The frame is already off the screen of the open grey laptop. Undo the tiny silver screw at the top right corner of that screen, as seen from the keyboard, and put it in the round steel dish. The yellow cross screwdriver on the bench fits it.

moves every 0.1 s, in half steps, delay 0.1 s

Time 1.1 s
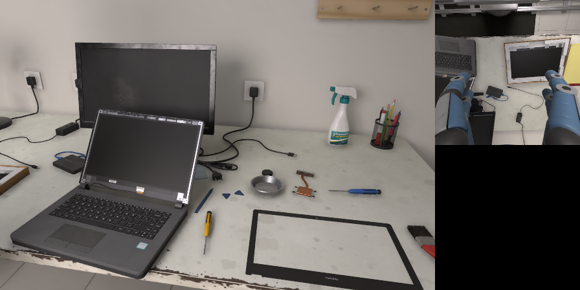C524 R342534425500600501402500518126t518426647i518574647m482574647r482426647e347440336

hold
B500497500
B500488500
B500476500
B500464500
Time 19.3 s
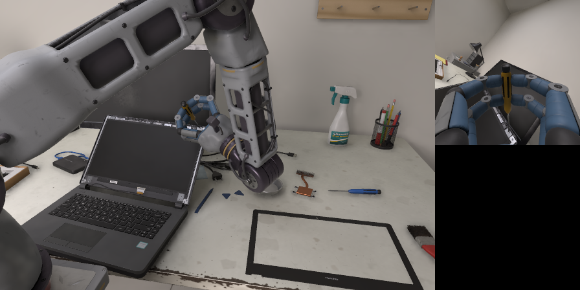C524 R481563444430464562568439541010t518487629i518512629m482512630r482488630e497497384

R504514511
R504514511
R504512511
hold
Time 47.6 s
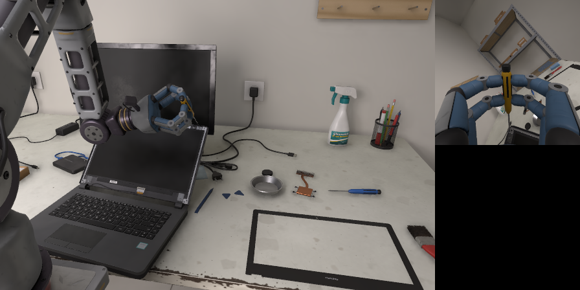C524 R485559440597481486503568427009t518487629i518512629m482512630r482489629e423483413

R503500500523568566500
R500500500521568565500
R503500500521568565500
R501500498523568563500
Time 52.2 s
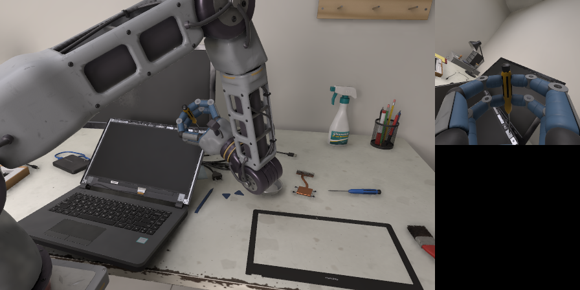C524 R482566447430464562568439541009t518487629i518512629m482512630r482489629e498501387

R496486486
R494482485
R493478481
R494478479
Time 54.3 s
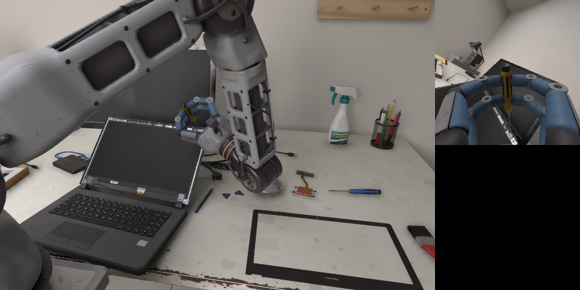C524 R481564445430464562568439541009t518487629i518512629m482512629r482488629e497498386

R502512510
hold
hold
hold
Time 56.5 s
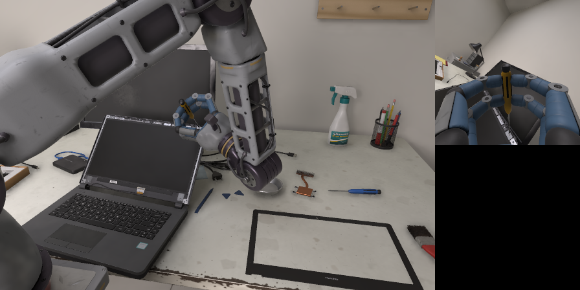C524 R480561443430464562568439541009t518487629i518512629m482512629r482488629e497496384

R502508507
R502512510
R504516511
R504514511
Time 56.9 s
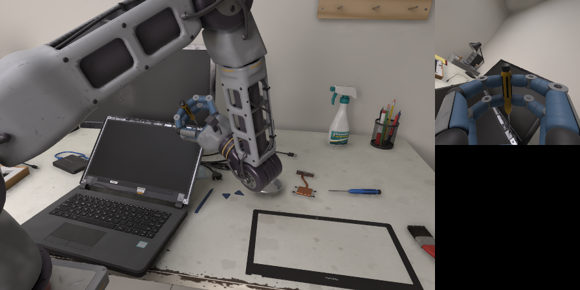C524 R481563444430464562568439541009t518487629i518512629m482512629r482488629e497497385

R504512511
R502512510
R502508507
hold
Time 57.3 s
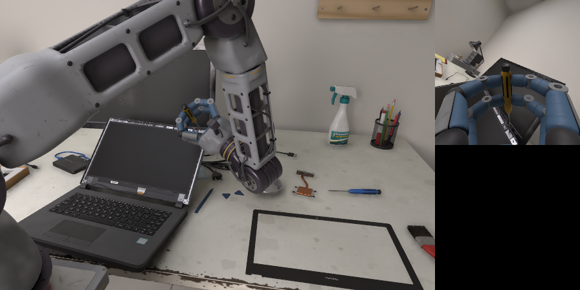C524 R481565447430464562568439541009t518487629i518512629m482512629r482488629e498500387

hold
hold
R498498496
R498492490
R496486486
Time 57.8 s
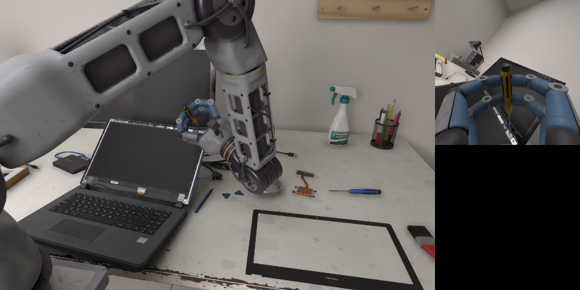C524 R481565446430464562568439541009t518487629i518512629m482512629r482489629e498500387

R494482482
R493480481
R494478482
R496488489
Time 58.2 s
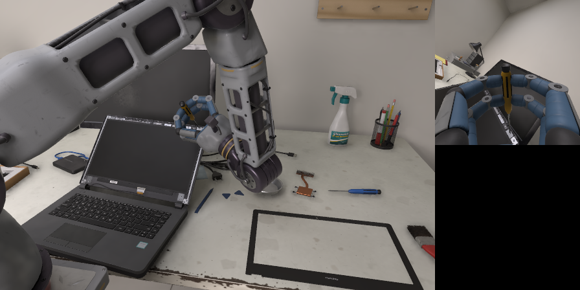C524 R480562443430464562568439541009t518487629i518512629m482512629r482488629e497496384

R500496497
Rt500507496i500490496m500488495
hold
hold
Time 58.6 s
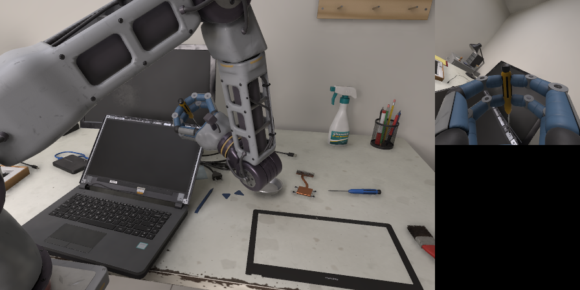C524 R480560442430464562568440541009t518487629i518512629m482512629r482488629e497495383

hold
R500500503
R500502506
R500504506
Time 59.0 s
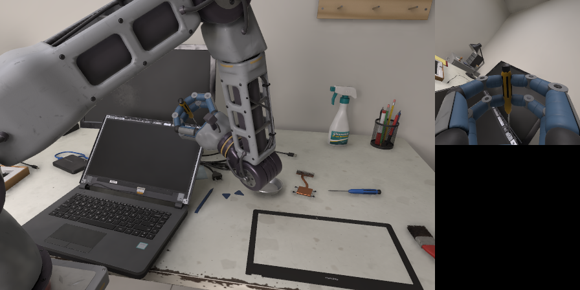C524 R480560442430464562568439542009t518487629i518512629m482512629r482488629e497495383

R502504504
R502504504
R502504504
R502506504
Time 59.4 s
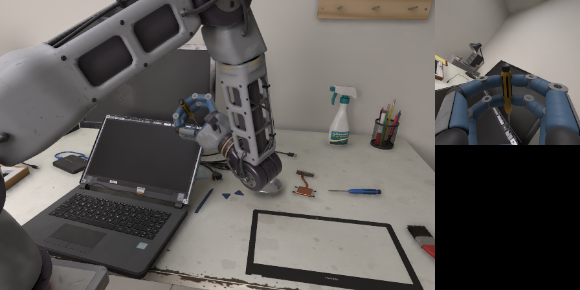C524 R480561443430464562568439541009t518487629i518512629m482512629r482488629e497496384

R502508507
R502512510
R504514511
R504516511
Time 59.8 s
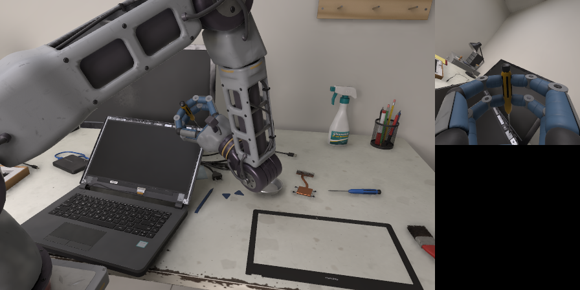C524 R481563445430464562568439541009t518487629i518512629m482512630r482488629e497497385

R504514511
R502512510
hold
hold
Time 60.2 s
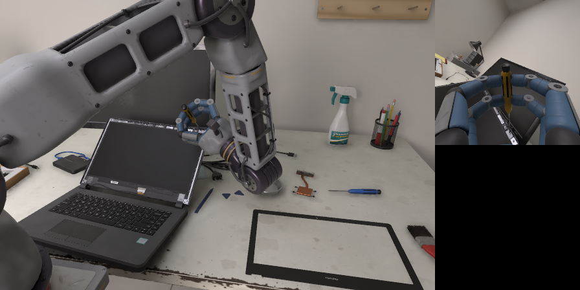C524 R481566446430464562568439541009t518487629i518512629m482512630r482489629e498500387

hold
R500498497
R499494489i500490494m500488493
R497486485
R496482483
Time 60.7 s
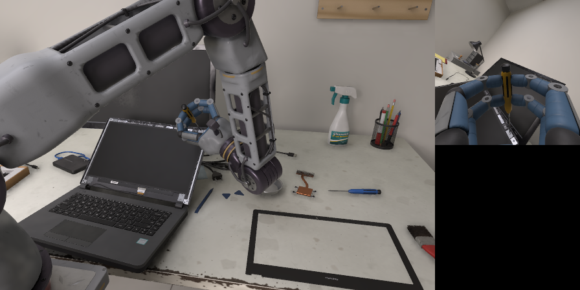C524 R481565445430464562568439541009t518487629i518512629m482512630r482489629e498500386

R493478481
R494478479
hold
hold
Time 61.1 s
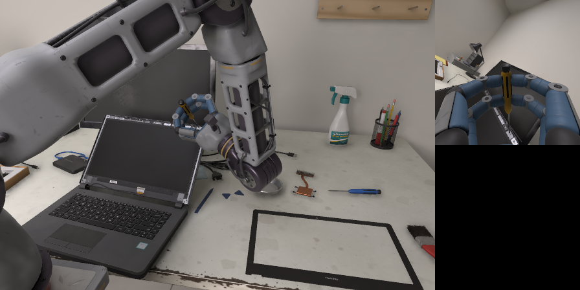C524 R480561442430464562568439541009t518487629i518512629m482512629r482488629e497495383

R499502502
hold
hold
hold
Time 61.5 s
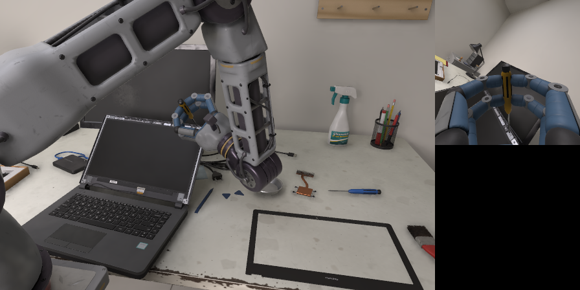C524 R480560441430464562568440541009t518487629i518512629m482512629r482488629e497495383

R500498503
R500498506
R502500507
R503504505
R502504504
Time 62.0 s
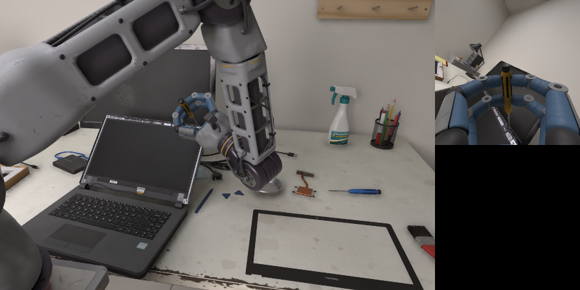C524 R480560442430464562568439542009t518487629i518512629m482512629r482488629e497495383

R502504504
R502506504
R500506506
R502508507
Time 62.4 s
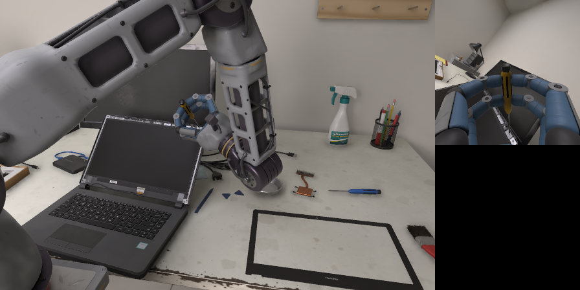C524 R481561443430464562568439541009t518487629i518512629m482512629r482488629e497496384

R502512510
R504514511
R504514511
R504514511
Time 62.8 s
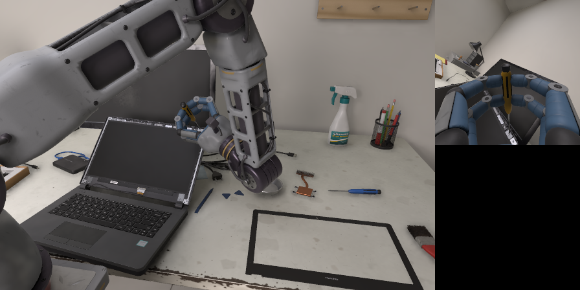C524 R481564445430464562568439541009t518487629i518512629m482512629r482488629e497498385

R502512510
R502508507
hold
hold
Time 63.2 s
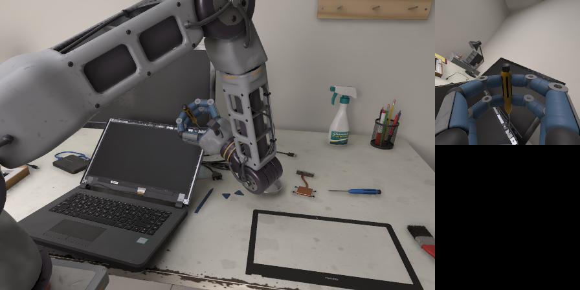C524 R482566447430464562568439541009t518487629i518512629m482512629r482488629e498500387

hold
R498498496
R498492490
R496486486
R493482484
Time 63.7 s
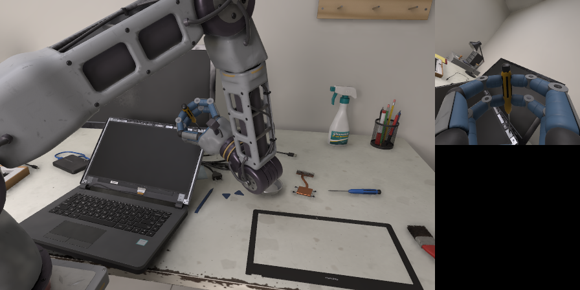C524 R481564445430464562568439541009t518487629i518512629m482512629r482488629e498499386

R493478481
R495478481
R497488487
R500496497
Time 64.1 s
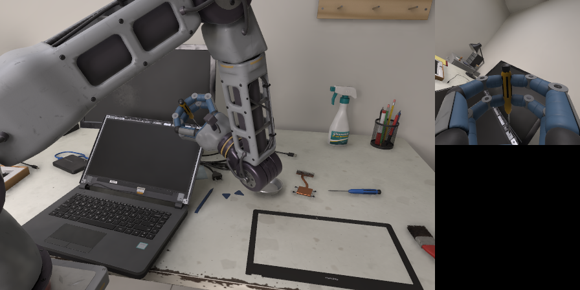C524 R480560441430464562568440541009t518487629i518512629m482512629r482488629e497495383

hold
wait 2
R499502502
R499502504
R500502506
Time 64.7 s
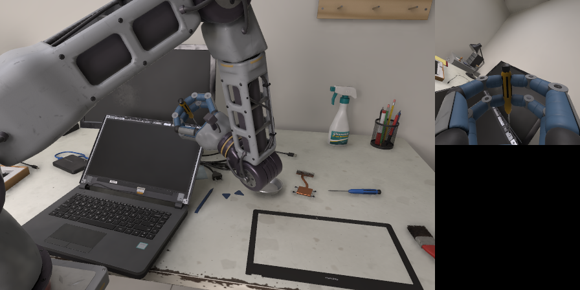C524 R480560442430464562568440541009t518487629i518512629m482512629r482488629e497495383

R502504504
R502506504
R502504504
R502504504
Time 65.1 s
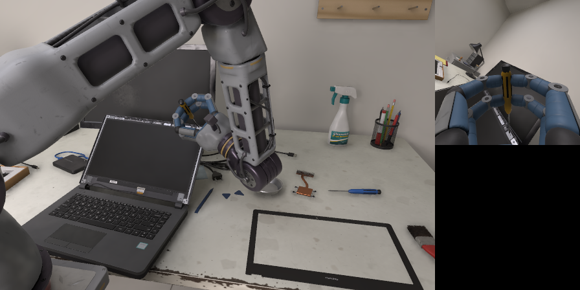C524 R480561443430464562568439542009t518487629i518512629m482512629r482488629e497496384

R502506504
R502510507
R502512510
R504514511
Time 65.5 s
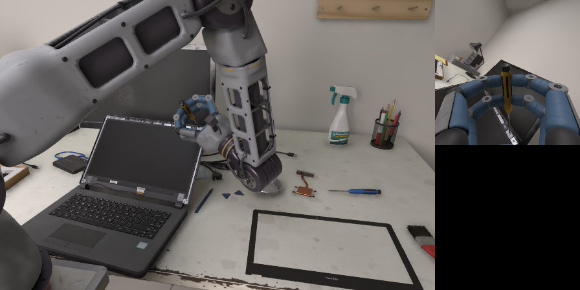C524 R481562444430464562568439541009t518487629i518512629m482512629r482488629e497497385

R505514512
R504514511
R502512510
hold
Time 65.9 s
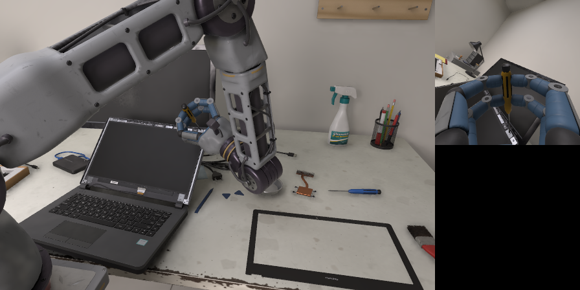C524 R481565446430464562568439541009t518487629i518512629m482512629r482488629e498500386

hold
hold
R500502503496492492500
R502502501494480482500
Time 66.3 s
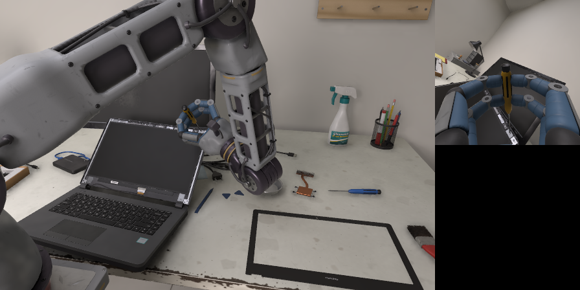C524 R482566446430464562568439541009t518487629i518512629m482512629r482488629e498501387

R500500500490468471500
R500500500487460463500t500507495i500490495m500489495
R502500501485454456500
R502502501485454456500
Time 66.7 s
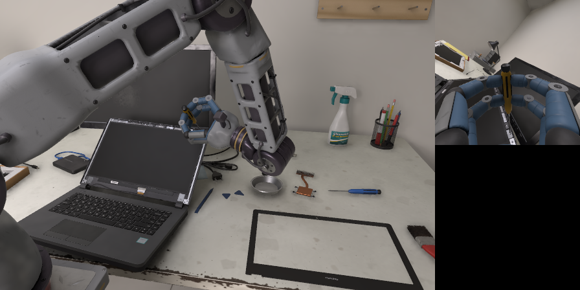C524 R481566446414482547545432557009t518487629i518512629m482512629r482489629e496497386

R502502501485454456500
R502500501485454456500
R502500501485452456500
R502502501485452456500
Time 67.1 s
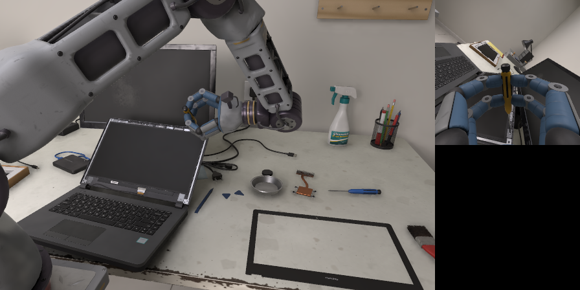C524 R481567445403516517501431572009t518487629i518512629m482512629r482488629e491493389

R500502503485454456500
R500500503485454456500
R502500501485454456500
R502500501485454456500
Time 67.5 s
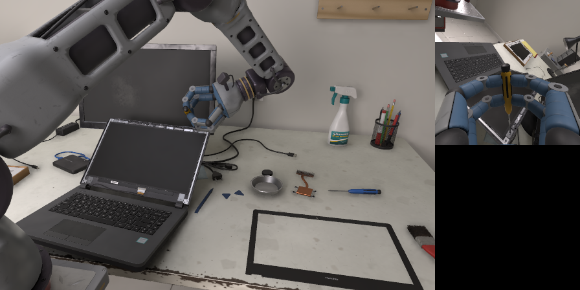C524 R482568444413545482457446572009t518487629i518512629m482512629r482489629e482491395

R500500500484454457500
R499500502484452457500
R500500503485452456500
R500500503485454456500
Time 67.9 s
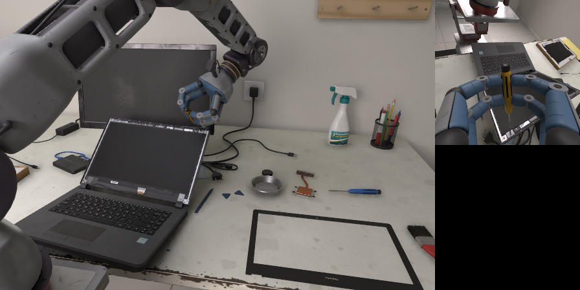C524 R483568443441565451422472556009t518487629i518512629m482512629r482489629e472489402

R502500501485454456500
R500502503485452456500
R500500503485452456500
R500500503485454456500
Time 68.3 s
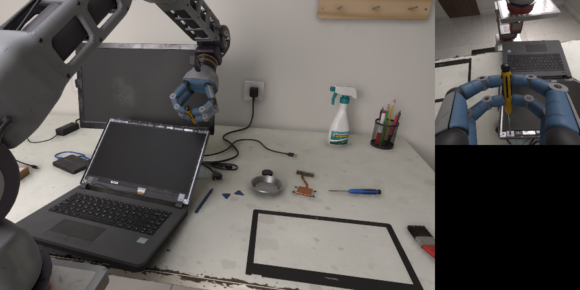C524 R484568443483571431404504528009t518487629i518512629m482512629r482488629e458486407

R500500500485454456500
R499502502483452455500
R499500502483452455500
R500500503485454456500
